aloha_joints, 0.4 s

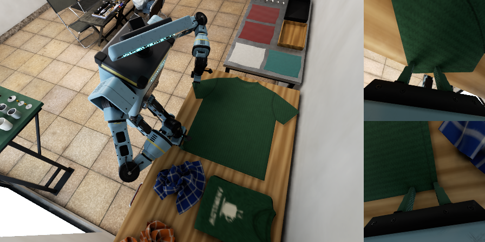R joints 60 49 -64 134 39 -95 72, 366 -198 815, 26 0 -97, 1 -100 0, 47. L joints 91 71 -100 139 69 -76 86, 267 277 815, -13 -4 -99, 26 -96 0, 50. Torso joints 434. Base. Camera 577 -593 1852, -24 45 -86, 92 38 -5
[1.593, 1.235, -1.750, 2.418, 1.208, -1.326, 1.492, 0.45, 1.039, 0.857, -1.117, 2.347, 0.687, -1.656, 1.249, 0.43, 0.434, 0.000, 0.000, 0.000]

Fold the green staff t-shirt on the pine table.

[1.586, 1.233, -1.753, 2.407, 1.202, -1.318, 1.486, 0.45, 1.038, 0.858, -1.115, 2.340, 0.694, -1.649, 1.245, 0.46, 0.434, 0.000, 0.000, 0.000]
